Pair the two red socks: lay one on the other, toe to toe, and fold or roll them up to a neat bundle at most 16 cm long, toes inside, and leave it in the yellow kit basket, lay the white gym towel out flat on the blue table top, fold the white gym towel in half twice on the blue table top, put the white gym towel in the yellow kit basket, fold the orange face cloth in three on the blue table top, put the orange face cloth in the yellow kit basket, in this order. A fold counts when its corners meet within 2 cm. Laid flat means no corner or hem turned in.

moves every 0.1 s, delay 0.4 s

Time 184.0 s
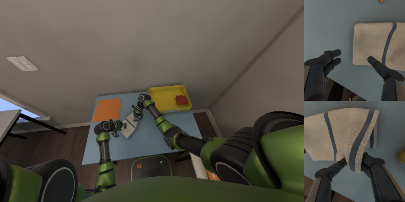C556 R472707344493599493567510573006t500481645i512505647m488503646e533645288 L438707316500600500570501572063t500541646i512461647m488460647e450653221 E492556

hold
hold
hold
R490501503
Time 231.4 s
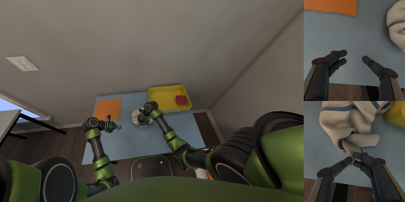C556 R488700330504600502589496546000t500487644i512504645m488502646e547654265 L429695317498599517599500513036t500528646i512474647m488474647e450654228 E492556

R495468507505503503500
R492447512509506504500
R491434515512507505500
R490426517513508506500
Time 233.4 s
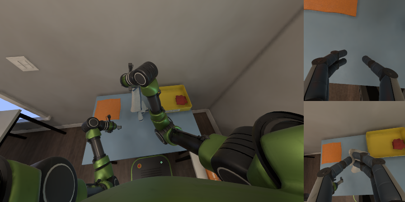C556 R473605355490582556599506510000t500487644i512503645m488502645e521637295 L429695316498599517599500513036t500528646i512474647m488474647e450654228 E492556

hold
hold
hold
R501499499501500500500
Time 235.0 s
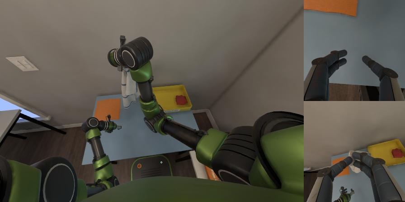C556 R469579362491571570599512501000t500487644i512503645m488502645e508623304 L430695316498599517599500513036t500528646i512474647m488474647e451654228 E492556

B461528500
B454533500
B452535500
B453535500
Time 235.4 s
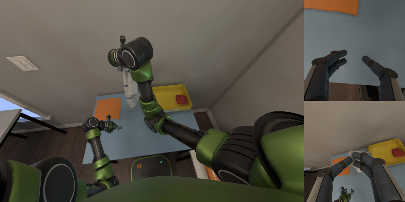C556 R468579361490571570599513501000t500487644i512503645m488502645e507623301 L429695315497599516599500513036t500528646i512474647m488474647e449654225 E492556

B458530500
B467524500
R505501503 B478516500
B490508500
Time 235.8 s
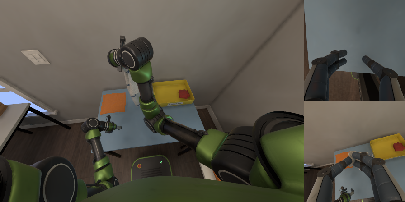C556 R469578361491570570599512501000t500487644i512503645m488502645e508623305 L430695316498598517599500513036t500528646i512474647m488474647e451654228 E492556

hold
hold
hold
hold
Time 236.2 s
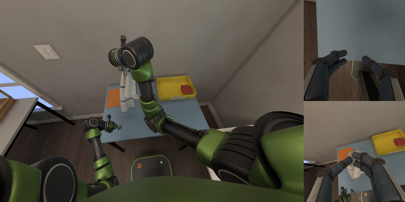C556 R469578363491570570599512501000t500487644i512503645m488502645e510624306 L430695318498598518599500513036t500528646i512474647m488474647e452654230 E492556

hold
hold
hold
hold
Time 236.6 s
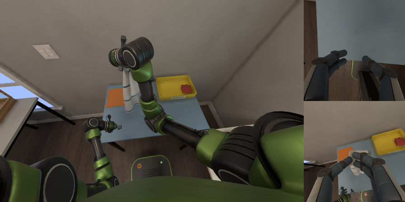C556 R469579362491571570599512501000t500487644i512503645m488502645e508623303 L429695316498599517599500513036t500528646i512474647m488474647e450654227 E492556

hold
hold
hold
hold
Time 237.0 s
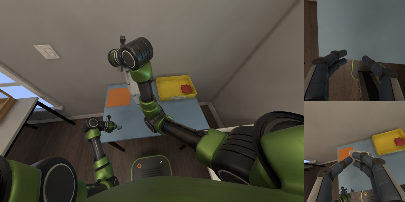C556 R469578362491571570599512501000t500487644i512503645m488502645e508624305 L430695317498598517599500513036t500528646i512474647m488474647e451654228 E492556

hold
hold
R514506496503500501500 L506499509499500500500
R528515493505500501500 L511499518497500500500
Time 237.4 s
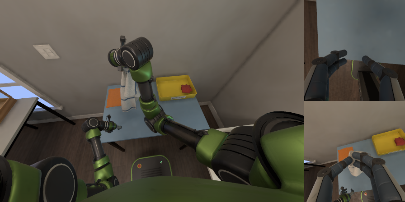C556 R469579362491571570599512501000t500487644i512503645m488502645e508624304 L430695316498599517599500513036t500528646i512474647m488474647e451654228 E492556

R544528492 L515499524496500500500
R553538494 L516498524496500500500
R558545499496500499500t500509496 L515499521
R558549502490500498500 L512499517498500499500
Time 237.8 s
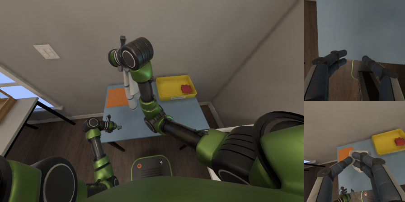C556 R469579362491570571599513501000t500487644i512503645m488502645e509624304 L430695317498599517599500513036t500528646i512474647m488474647e450654228 E492556

R556551505486500498500 L509499514498500499500
R555553506484500498500 L508499512
R555553507484501498500 L507499511499500500500
R555553507485501498500 L507499511499500500500
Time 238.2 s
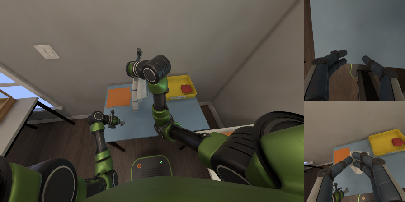C556 R488593360490569571599513501000t500487644i512503645m488502645e528639297 L435695326498599512599501513036t500528646i512474647m488474647e446655237 E492556

R556552507488500498500 L507499511498500500500
R556552507490500498500 L508499511
R557551507493500499500 L508499511498500499500
R557551507495500499500 L507499511
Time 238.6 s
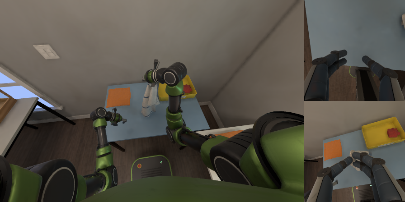C556 R504609362492580560599511499000t500487644i512503645m488502646e540644293 L437695330499599510599500513036t500528646i512474647m488474647e445655240 E492556

R558550507496500499500 L507499511498500500500
R558550507497500499500 L507499511
R558549507496501499500 L507499512498500500500
R558549507496501499500 L507500512
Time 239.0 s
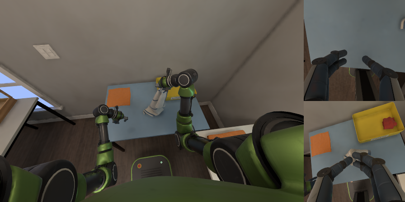C556 R526630365493587548600509498000t500487644i512503645m488502646e553650282 L440695334499600507599500513036t500528646i512474647m488474647e443654246 E492556

R559548507493503500500 L508499514498500499500
R560547508489506500500 L510500515498500499500
R560544509485509500500 L511499518498500499500
R559542509483511500500 L511499518497500500500
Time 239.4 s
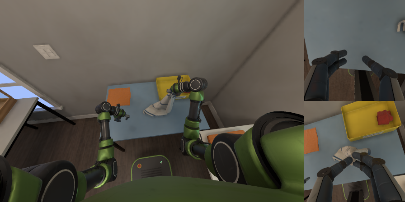C556 R544645367494589545600508498000t500487644i512503645m488502646e557652276 L442694338499600506599501513036t500528646i512474647m488474647e443654249 E492556

R551535507484511500500 L510499517
R541527505487509500500 L508499513498500500500
R525515502492505500500
hold
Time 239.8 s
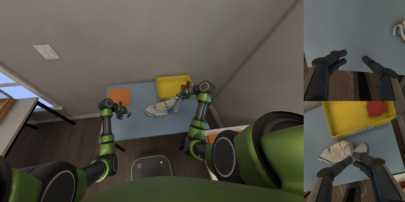C556 R564662370495594534599508491000t500488644i512503645m488502646e562651276 L445695343500600503599500513036t500528646i512474647m488474647e442653255 E492556

hold
R499499499500501499500
R499499499
hold
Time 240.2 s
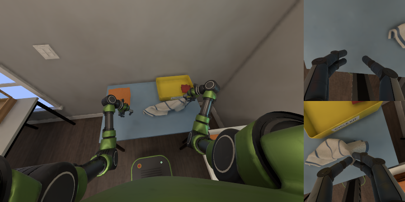C556 R579673372497598518598507480000t500488643i512503645m488502646e567649282 L448694348499600500599501513036t500528646i512474647m488474647e442652261 E492556

L500500500
hold
hold
hold
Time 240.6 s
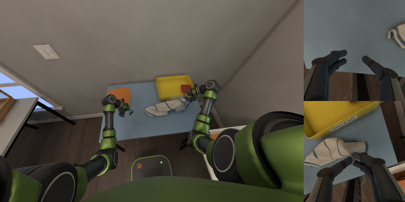C556 R580673372498598517598506479000t500488643i512503645m488502646e568649283 L449694348500600500599500513036t500528646i512474647m488474647e442652261 E492556

hold
hold
L512505506t500504500i500496500m500496500
L526512514500499500500
